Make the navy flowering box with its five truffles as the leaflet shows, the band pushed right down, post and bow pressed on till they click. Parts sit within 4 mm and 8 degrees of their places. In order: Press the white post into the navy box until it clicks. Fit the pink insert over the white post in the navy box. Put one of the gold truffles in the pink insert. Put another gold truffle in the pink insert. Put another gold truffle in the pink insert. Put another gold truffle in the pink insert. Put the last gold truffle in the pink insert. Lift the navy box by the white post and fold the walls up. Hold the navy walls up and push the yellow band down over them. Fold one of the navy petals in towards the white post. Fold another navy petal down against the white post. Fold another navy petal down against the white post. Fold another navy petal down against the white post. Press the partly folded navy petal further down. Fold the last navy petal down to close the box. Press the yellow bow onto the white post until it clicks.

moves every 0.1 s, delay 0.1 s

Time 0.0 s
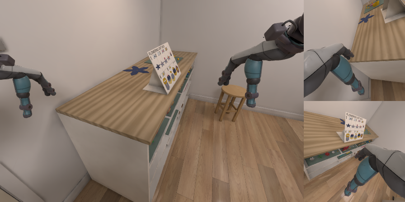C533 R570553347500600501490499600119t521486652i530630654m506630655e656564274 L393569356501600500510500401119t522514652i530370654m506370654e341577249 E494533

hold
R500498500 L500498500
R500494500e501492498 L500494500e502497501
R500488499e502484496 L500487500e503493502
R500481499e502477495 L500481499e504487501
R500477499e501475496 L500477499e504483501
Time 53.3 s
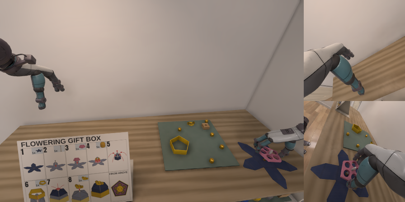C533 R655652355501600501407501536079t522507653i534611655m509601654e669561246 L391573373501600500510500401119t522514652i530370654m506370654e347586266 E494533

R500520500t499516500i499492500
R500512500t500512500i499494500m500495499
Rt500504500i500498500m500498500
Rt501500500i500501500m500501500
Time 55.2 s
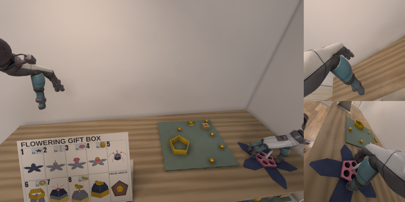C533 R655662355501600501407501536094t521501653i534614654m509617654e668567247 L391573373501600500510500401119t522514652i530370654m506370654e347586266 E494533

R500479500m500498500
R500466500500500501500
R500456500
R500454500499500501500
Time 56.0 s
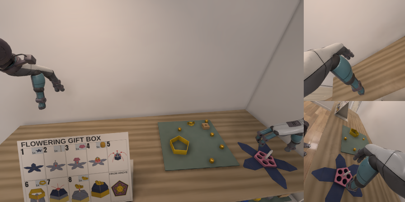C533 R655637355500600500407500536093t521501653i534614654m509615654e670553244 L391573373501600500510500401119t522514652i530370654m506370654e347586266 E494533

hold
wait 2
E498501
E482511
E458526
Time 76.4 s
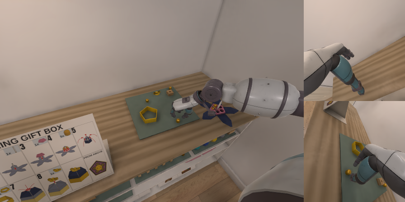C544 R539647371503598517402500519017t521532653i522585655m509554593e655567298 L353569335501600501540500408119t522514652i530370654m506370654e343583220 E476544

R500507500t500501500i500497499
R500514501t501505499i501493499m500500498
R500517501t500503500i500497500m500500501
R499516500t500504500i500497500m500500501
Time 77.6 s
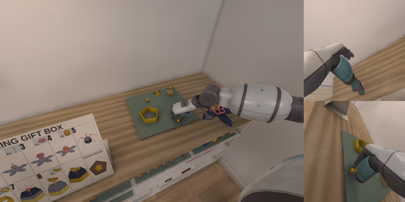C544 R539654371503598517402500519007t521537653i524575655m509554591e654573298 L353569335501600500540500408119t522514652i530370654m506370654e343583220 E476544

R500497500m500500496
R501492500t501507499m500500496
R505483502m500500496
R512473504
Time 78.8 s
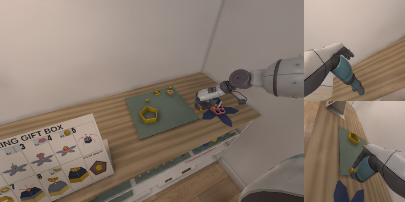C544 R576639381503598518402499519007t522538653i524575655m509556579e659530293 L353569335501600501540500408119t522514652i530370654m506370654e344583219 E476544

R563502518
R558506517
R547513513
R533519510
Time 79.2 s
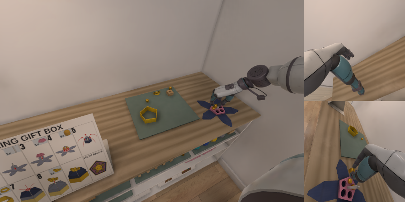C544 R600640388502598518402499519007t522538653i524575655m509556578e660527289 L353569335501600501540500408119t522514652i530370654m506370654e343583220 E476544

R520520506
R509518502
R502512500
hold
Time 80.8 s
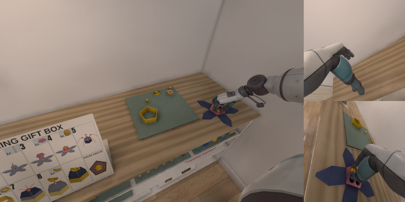C544 R608655390503598518402500519008t521537653i524576655m509556578e660537292 L353569335501600501540500408119t522514652i530370654m506370654e343583220 E476544

Ri500502500
Rt500499500
Rt500499500i499503500
hold
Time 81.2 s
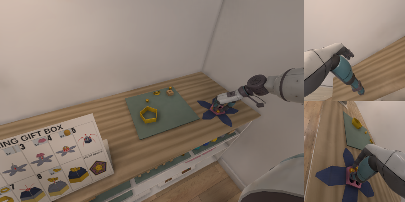C544 R608655390503598518402500519010t521536653i524577655m509556578e660537292 L353569335501600500540500408119t522514652i530370654m506370654e343583220 E476544

Rt500500499i499503500
Ri500502500
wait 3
R500495500
R500488500i500499500
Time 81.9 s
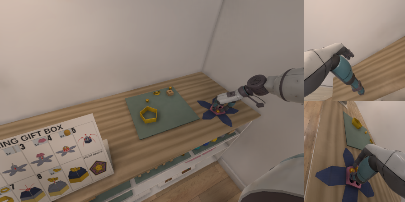C544 R608655390503598518402500519011t521536652i523579654m509556578e660537292 L353569335501600501540500408119t522514652i530370654m506370654e343583220 E476544

R500475501i500500501m500499504
R500466501m500499507
R497460502t500500501i500501500m500499510
R493460505499500500500t500498501i499502500
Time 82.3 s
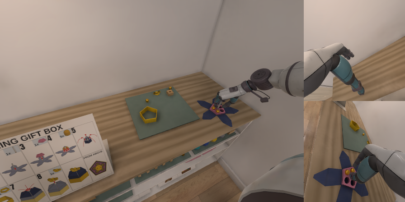C544 R608644390504598518402500519011t521536652i523580655m509554583e661532290 L353569335501600500540500408119t522514652i530370654m506370654e343583220 E476544

R483467514498501501500t500495501i499505500m500501505
R474478524498503501500t500496500m500500503
R464493532497504501500m500500503
R458501537497504501500
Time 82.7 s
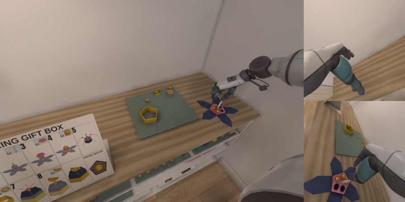C544 R600633397503599516402500521017t521532653i523584655m509554590e660531291 L353569335501600500540500408119t522514652i530370654m506370654e344583220 E476544

R456506538497505501500m500500502
R455505539498505501500
R454505540498505501500i500500499
R451506542498505501500
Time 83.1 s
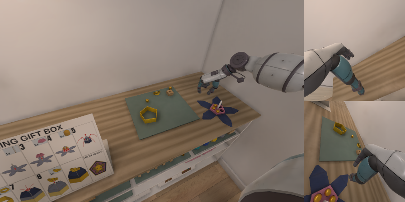C544 R583634412502599511404499527018t521531653i523585655m509554592e655559300 L353569335501600500540500408119t522514652i530370654m506370654e343583220 E476544

R448506543497505501500
R447506544497505500500
R448506544498505500500e447529543
R448506544498506500500e446520541
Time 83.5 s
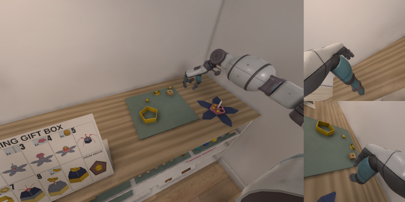C544 R563637429501600505406499534018t521531653i523585654m509554593e637582316 L353569335501600500540500408119t522514652i530370654m506370654e343582220 E476544

R450507542498505500500e444515539
R452510540498505500500e443512536
R459513534499504500500e450508529
R469517526500503500500
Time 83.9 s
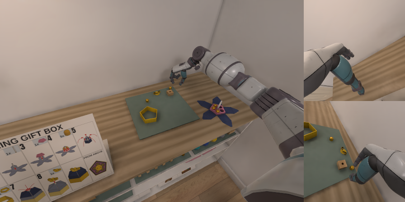C544 R544640445500600500409500541018t521531653i523585654m509554593e614589333 L353569335501600500540500408119t522514652i530370654m506370654e343582220 E476544

R481518517501502500500
R491516508
R498511502
R501505500
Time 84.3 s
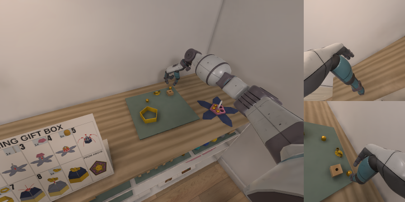C544 R537646451500600500410500543018t521531653i523585654m509554593e601591339 L353569335501600500540500408119t522514652i530370654m506370654e344582219 E476544

hold
hold
hold
R500504500t500502500i500498500
R500507500t500503500i500499500
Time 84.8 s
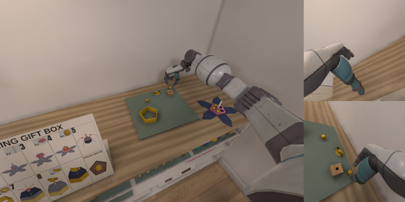C544 R537647451500600501410500543018t521531653i523585654m509554593e602592339 L353569335501600501540500408119t522514652i530370654m506370654e344583220 E476544

R500513500t501506499i501495499m500500497
R500516501t500502500i500499500m499500500
R500516501t500504500i500497500
R499511500i500499501m500500502
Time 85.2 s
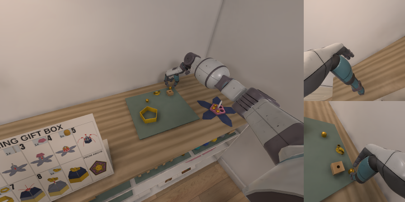C544 R537653452500600500410500543012t522536653i523582654m508554591e600594338 L353569335501600500540500408119t522514652i530370654m506370654e343583220 E476544

R500505500t500503500i500497500
Rt500504500i500496500
Rt500498500i501496500
Rt500500499i500499500
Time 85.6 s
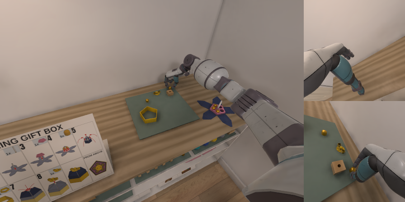C544 R537655452500600501410500543008t522539653i523579655m509554593e599595338 L353569335501600501540500408119t522514652i530370654m506370654e343583220 E476544

Rt500504499i500497499m500500498
Rt500507499i500497499m500499496
Rt501507499i501496499
R500497500i501495499m500500496
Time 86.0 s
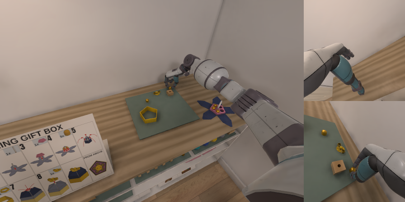C544 R537655452500600501410500543006t521539653i523578655m509554590e600595338 L353569335501600500540500408119t522514652i530370654m506370654e343583219 E476544

R500492499500501500500i501494499m500500496
R503482498500502500500t501506499m500500496
R508470494500504500500m500500496
R515459489500508500500t501507498i501494498m500500496
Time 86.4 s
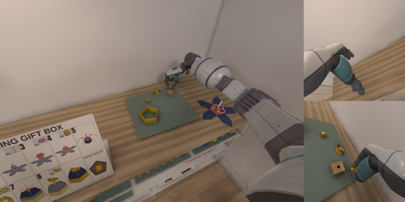C544 R537652451500600501410500544006t522539653i524578655m509554586e601594338 L353569335501600500540500408119t522514652i530370654m506370654e344583219 E476544

R522452484500512500500i501493498m500500496e543480484
R529454479500516500500e551477478
R536462474500520501500m500501497e555476472
R543476469499523501500e558476464
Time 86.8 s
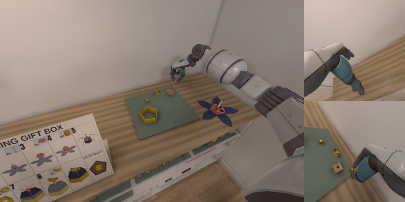C544 R547632444501600501420500561006t522540653i524578655m509554581e617587332 L353569335501600501540500408119t522514652i530370654m506370654e343582219 E476544

R548486466499526501500e560470458
R552495463499529500500m500501499
R553499461500530500500
R553499461500530501500
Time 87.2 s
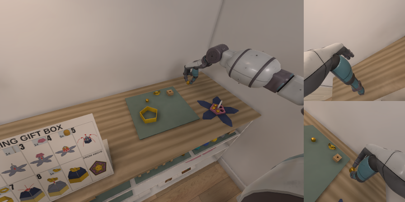C544 R566627430501600501448500586006t522540653i524578655m509555579e641575315 L353569335501600501540500408119t522514652i530370654m506370654e343583219 E476544

R553500460499530501500
R554500460499530500500
R554500461499530500500
R553500461499530500500
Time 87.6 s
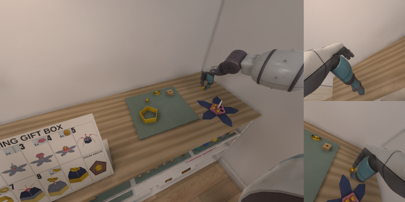C544 R588627414501600501487499599006t522540653i524578655m509556579e657551298 L353569335501600501540500408119t522514652i530370654m506370654e343582219 E476544

R553500461499531500500
R550503464499529500500e505453477
R545509468499525500500
R534520476499520500500
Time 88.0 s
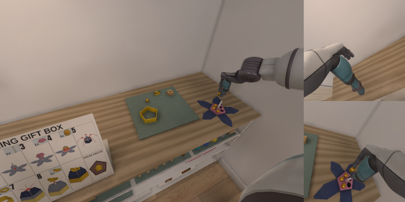C544 R608628398500600501527500596006t522540653i524578655m509556579e661525288 L353569335501600501540500408119t522514652i530370654m506370654e344582220 E476544

R523531484499513499500
R512539492499507499500
R505540497
R501534500500501500500
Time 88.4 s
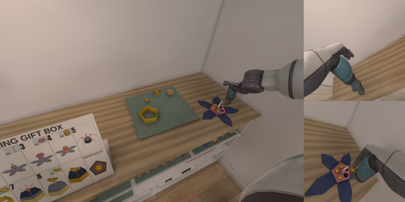C544 R617640392500600500543500590006t522540653i524578655m509556579e661524286 L353569335501600501540500408119t522514652i530370654m506370654e343582219 E476544

R500525500
R500513500
R499505500
hold
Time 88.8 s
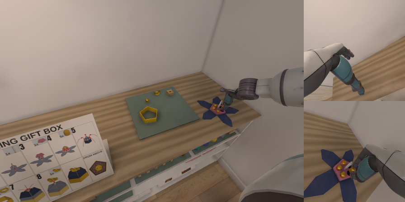C544 R617648392500600500543500590006t522540653i524578655m509556579e661530289 L353569335501600501540500408119t522514652i530370654m506370654e343582220 E476544

hold
R500500500
hold
R500502499
R500505498
R500510497
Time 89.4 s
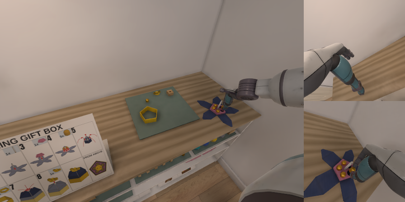C544 R617649392500600500543500590006t522540653i524578655m509556579e661531289 L353569335501600501540500408119t522514652i530370654m506370654e343582220 E476544

R500513497
R500512498
R500508499t501505499i500495499
R500504500t500502500i500498500
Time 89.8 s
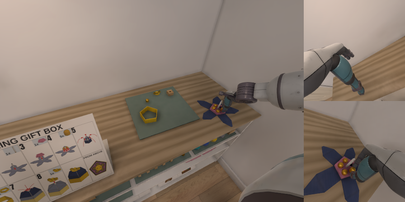C544 R616653391500600500543500590006t522540653i524578655m509556579e661533290 L353569335501600500540500408119t522514652i530370654m506370654e343582220 E476544

Rt500499500i500501500
hold
Rt500499500
Rt500499500i500501500
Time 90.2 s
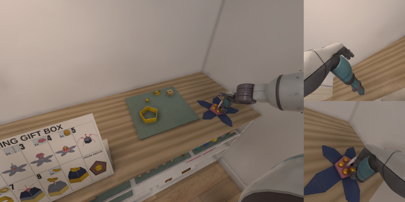C544 R616654391500600500543500590009t522538653i524579655m509556579e661534290 L353569335501600501540500408119t522514652i530370654m506370654e343582220 E476544

Rt500498500
Ri500501500
Rt500498500m500499506
Ri500501500m500500507
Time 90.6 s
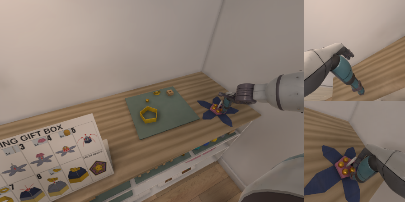C544 R616654391500600500543500590011t521537653i524580655m509556579e661534290 L353569335501600501540500408119t522514652i530370654m506370654e343582220 E476544

Rt500499500m500500507
Rt500499500m500500505
Rm500501504
Rm500500503
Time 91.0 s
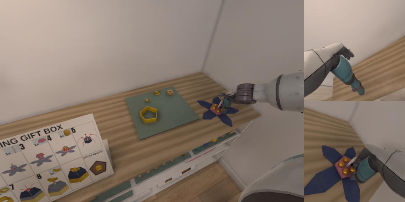C544 R616654391500600500543500590012t521536653i524581655m509555586e661534290 L353569335501600501540500408119t522514652i530370654m506370654e343582220 E476544

R500497500m500500503
R500491500
R500481500m499500502
R500470500m499500502
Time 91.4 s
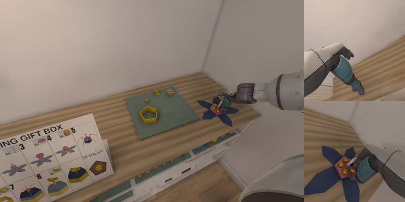C544 R616653391500600500543500590012t521535653i524581655m509555591e661533289 L353569335501600500540500408119t522514652i530370654m506370654e343582219 E476544

R497462500
R493458502500499500500i499500500m500499501
R482463504500496500500t500496500i499504500
R469473506500493500500
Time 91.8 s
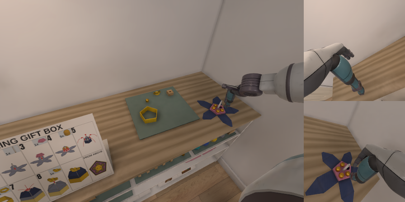C544 R615639391500600501543500590012t521535653i523581655m508555592e661524286 L353569335501600501540500408119t522514652i530370654m506370654e343582220 E476544

R454486509499489500500
R442497512499487500500
R435504513500485500500
R432506513500484500500
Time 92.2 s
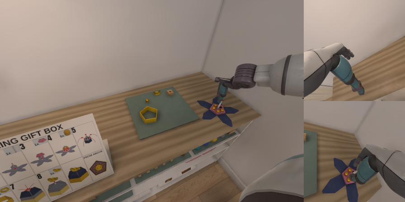C544 R599632395500600500530500595018t521531653i523585655m508554593e661530290 L353569335501600500540500408119t522514652i530370654m506370654e343582220 E476544

R432505513500484500500
R432505513500484501500
R432505513501485501500e476558528
R432504513501485500500e471555529
